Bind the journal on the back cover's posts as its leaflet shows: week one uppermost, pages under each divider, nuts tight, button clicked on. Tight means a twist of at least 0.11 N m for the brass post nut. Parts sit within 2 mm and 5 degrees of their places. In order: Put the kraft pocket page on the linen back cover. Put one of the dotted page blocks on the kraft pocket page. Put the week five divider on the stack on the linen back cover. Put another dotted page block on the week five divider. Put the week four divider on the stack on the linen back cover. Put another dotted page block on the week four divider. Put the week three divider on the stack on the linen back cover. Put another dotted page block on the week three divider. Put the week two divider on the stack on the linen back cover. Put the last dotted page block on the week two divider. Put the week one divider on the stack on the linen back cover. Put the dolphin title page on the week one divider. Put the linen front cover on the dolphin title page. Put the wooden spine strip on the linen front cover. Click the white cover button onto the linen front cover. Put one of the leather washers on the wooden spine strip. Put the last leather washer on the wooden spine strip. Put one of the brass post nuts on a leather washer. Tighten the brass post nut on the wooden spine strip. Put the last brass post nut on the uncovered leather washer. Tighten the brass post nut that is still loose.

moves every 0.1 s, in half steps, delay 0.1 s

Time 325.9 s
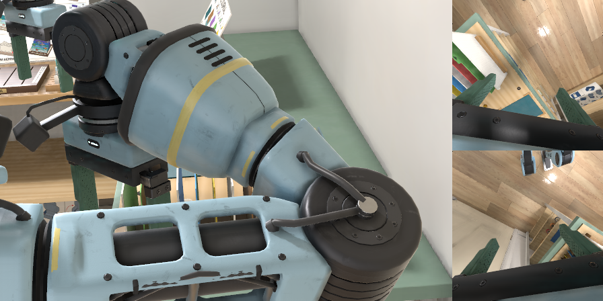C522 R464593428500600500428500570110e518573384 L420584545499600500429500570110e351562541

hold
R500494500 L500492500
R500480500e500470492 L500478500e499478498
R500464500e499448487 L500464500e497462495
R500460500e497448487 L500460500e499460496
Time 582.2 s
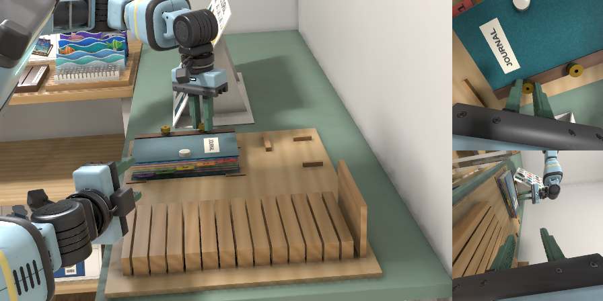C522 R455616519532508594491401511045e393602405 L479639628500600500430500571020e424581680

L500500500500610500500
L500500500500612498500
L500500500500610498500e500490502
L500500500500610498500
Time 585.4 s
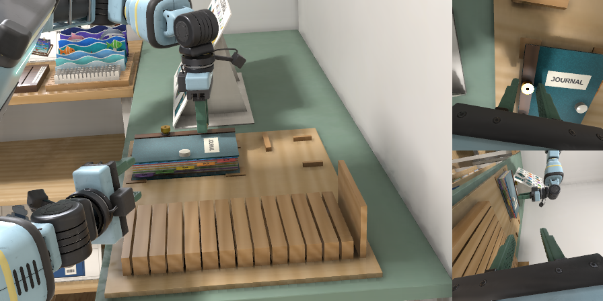C522 R455616519532508594491401511045e393602405 L480639627500600500493500400032e424578681

L500494500500500500528
L500472500500494500500
L498448500500488500500
L487436495500484500500
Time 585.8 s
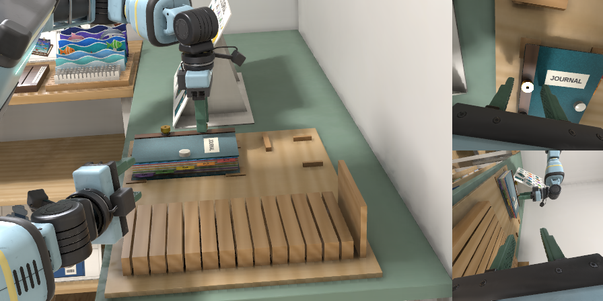C522 R456616519532508594491401511045e393602405 L480635627500600500496500400060e424576681

L476434490500482500500
L459440481500480500500
L442444475500478500500
L433446471500478502500
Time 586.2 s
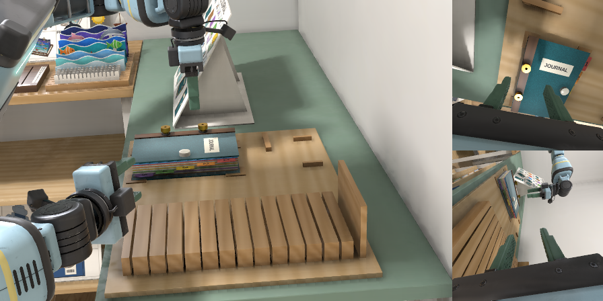C522 R456616519532508594491401511045e393602405 L473621624500600500511500401060e422572682

L437450472500480502500
L461470484500486502500
hold
hold
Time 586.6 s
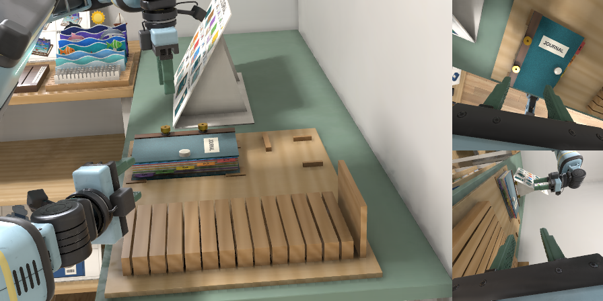C522 R455616519532508594491401511045e393602405 L462612620500600500523500403060e420570683

hold
L500500498
Le500490500
hold
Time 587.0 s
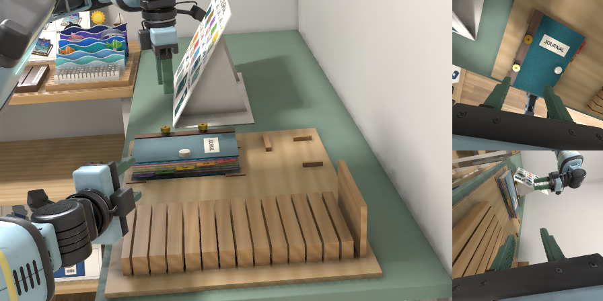C522 R455616519532508594491401511045e393602405 L462612619500600500523500403060e420569683

hold
hold
hold
hold
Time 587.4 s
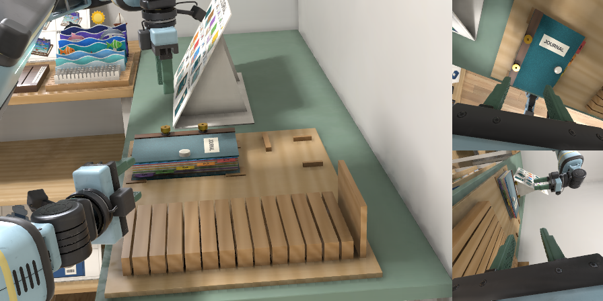C522 R455616519532508594491401511045e393602405 L462612619500600500523500403060e420569683

hold
hold
hold
hold
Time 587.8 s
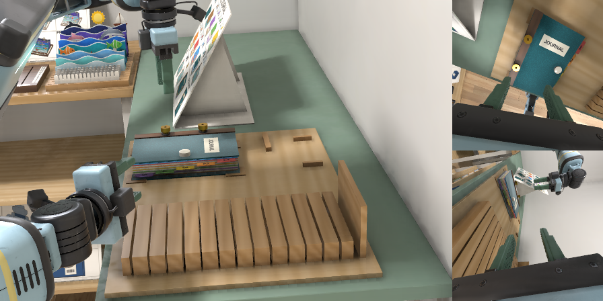C522 R455616519532508594491401511045e393602405 L462612619500600500523500403060e420569683

hold
hold
hold
hold
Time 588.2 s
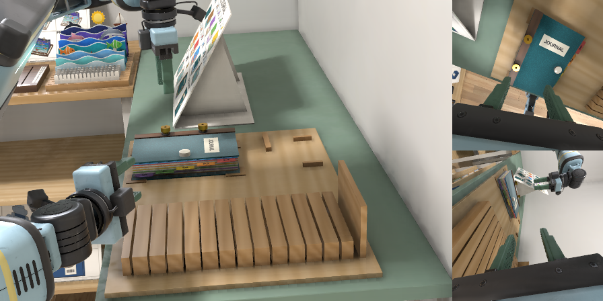C522 R455616519532508594491401511045e393602405 L462612619500600500523500403060e420569683

done
